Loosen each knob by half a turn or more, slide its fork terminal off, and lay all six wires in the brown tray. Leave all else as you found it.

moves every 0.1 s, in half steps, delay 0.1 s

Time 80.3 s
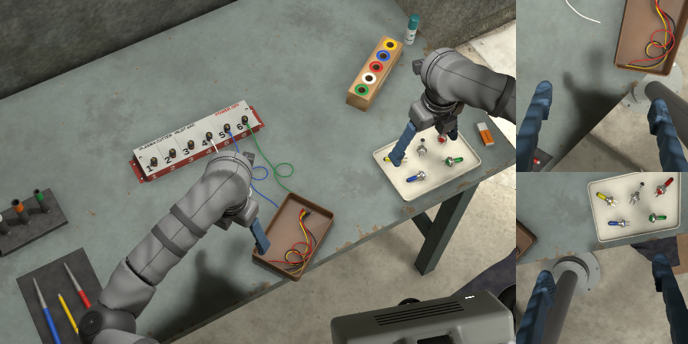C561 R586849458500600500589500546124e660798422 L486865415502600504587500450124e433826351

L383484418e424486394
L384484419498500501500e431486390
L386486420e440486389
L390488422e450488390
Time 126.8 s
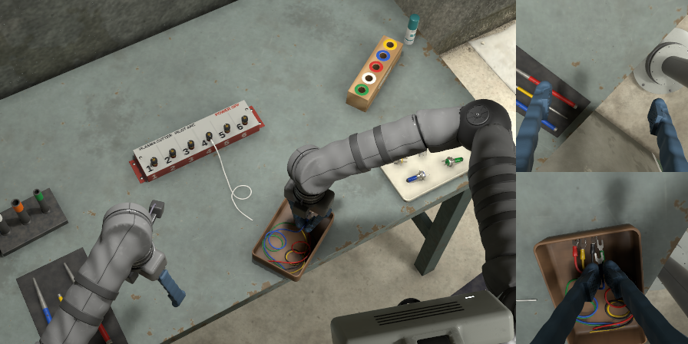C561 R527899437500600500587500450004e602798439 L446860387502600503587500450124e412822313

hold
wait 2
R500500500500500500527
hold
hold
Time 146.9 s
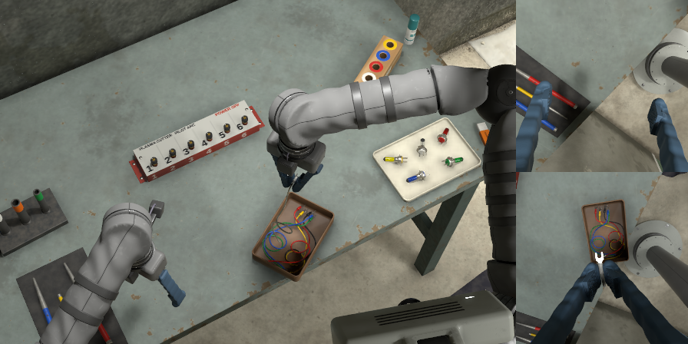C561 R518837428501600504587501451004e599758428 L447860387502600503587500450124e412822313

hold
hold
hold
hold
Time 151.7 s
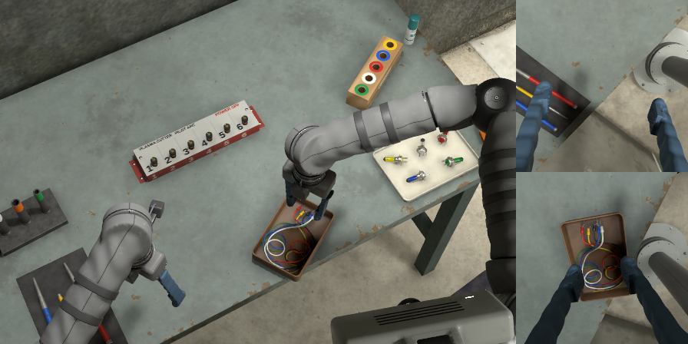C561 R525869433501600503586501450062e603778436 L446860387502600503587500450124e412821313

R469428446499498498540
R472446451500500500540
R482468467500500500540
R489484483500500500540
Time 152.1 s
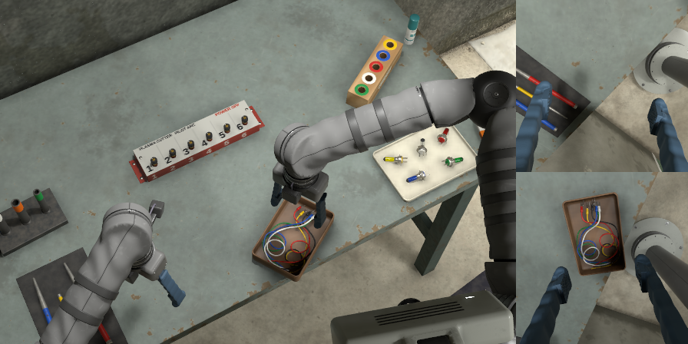C561 R520857425501600503587500450096e599768433 L446860387502600503587500450124e412821313

hold
hold
hold
hold
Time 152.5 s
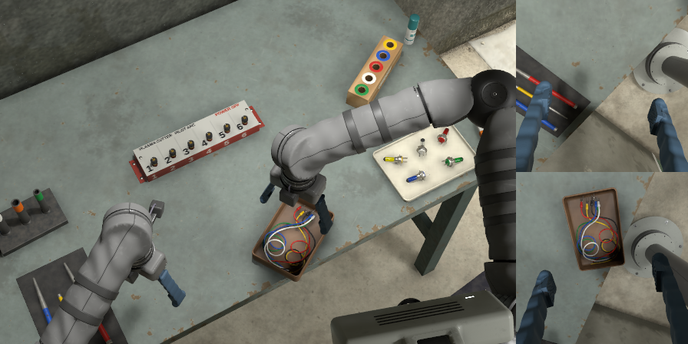C561 R519856423501600503587500450124e597766432 L447860387502600503587500450124e412821313

hold
hold
hold
hold
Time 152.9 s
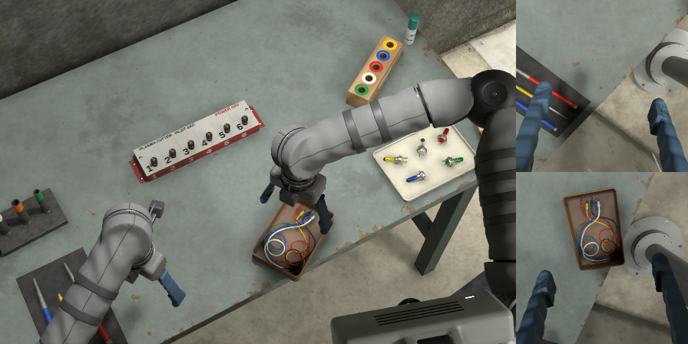C561 R519856423501600503587500450124e597766432 L446860387502600503587500450124e412821313

hold
hold
hold
hold
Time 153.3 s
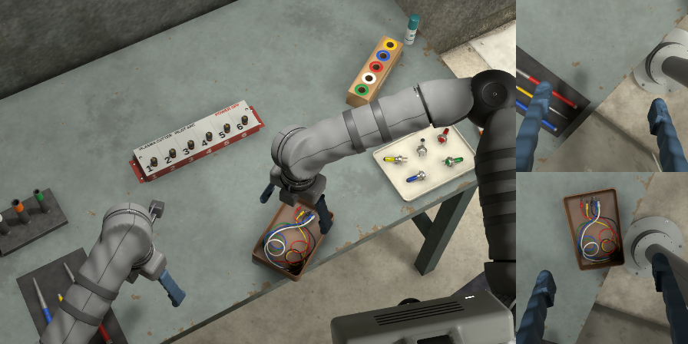C561 R519856423501600503587500450124e597766432 L446860387502600503587500450124e412821313

done
